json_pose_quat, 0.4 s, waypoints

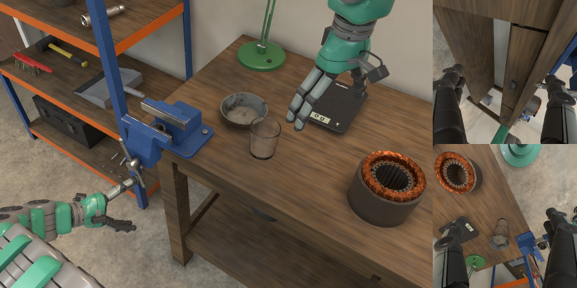R 455 -279 1203, 0 0 -100, 11 99 0, 126, tips 0 -75 146, 12 74 147, -12 74 147. L 745 22 802, -3 -89 -46, 20 -45 87, 126, tips 0 76 145, 12 -74 147, -12 -74 147. Camera 173 186 1648, 54 -41 -74, -60 -80 1
{"right": {"position": [0.455, -0.279, 1.203], "rotation": [0.000, -0.054, -0.999, 0.000], "gripper": 0.126, "thumb": [0.000, -0.075, 0.146], "index": [0.012, 0.074, 0.147], "middle": [-0.012, 0.074, 0.147]}, "left": {"position": [0.745, 0.022, 0.802], "rotation": [0.518, 0.850, 0.076, -0.064], "gripper": 0.126, "thumb": [0.000, 0.076, 0.145], "index": [0.012, -0.074, 0.147], "middle": [-0.012, -0.074, 0.147]}}

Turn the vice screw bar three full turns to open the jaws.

{"left": {"position": [0.696, 0.006, 0.873], "rotation": [0.514, 0.853, 0.067, -0.064], "gripper": 0.125, "thumb": [0.000, 0.069, 0.148]}}
